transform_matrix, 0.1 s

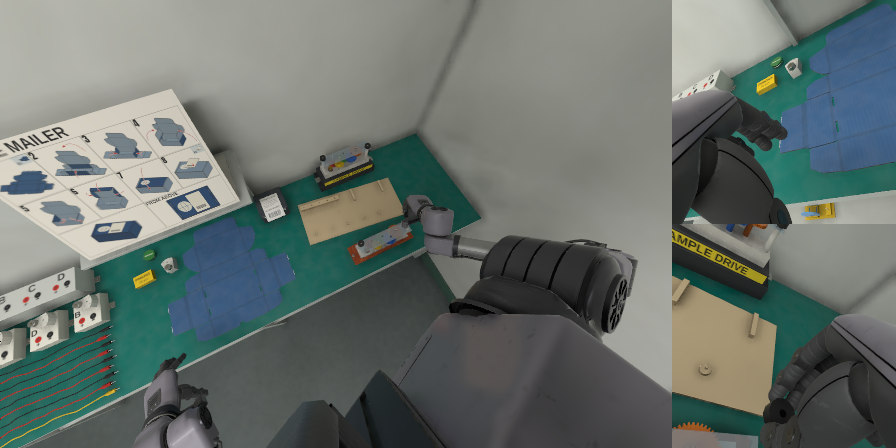R 227 -479 947, 0 0 -100, 69 -72 0, 17, tips 15 29 124, 22 61 125, 5 62 126, -12 42 56, -28 40 51. L 381 347 1005, 0 0 -100, -100 0 0, 96, tips 15 12 123, 26 -105 124, 5 -106 125, -16 -106 122, -40 -102 103. Base. Camera 198 -42 1729, 24 -27 -93, -74 -67 0
right matrix: 0.721 0.693 0.000 0.227 0.693 -0.721 -0.002 -0.479 -0.001 0.002 -1.000 0.947; gripper: 0.017; thumb: 0.015 0.029 0.124; index: 0.022 0.061 0.125; middle: 0.005 0.062 0.126; ring: -0.012 0.042 0.056; little: -0.028 0.040 0.051
left matrix: 0.000 -1.000 0.000 0.381 -1.000 0.000 -0.002 0.347 0.002 0.000 -1.000 1.005; gripper: 0.096; thumb: 0.015 0.012 0.123; index: 0.026 -0.105 0.124; middle: 0.005 -0.106 0.125; ring: -0.016 -0.106 0.122; little: -0.040 -0.102 0.103
base: 0.000 0.000 0.000

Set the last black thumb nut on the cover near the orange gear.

right matrix: 0.718 0.696 0.002 0.197 0.696 -0.718 0.008 -0.461 0.007 -0.004 -1.000 0.950; gripper: 0.003; thumb: 0.017 0.046 0.119; index: 0.021 0.053 0.123; middle: 0.005 0.053 0.122; little: -0.027 0.040 0.051
left matrix: 0.000 -1.000 0.001 0.381 -1.000 0.000 0.000 0.348 0.000 -0.001 -1.000 1.005
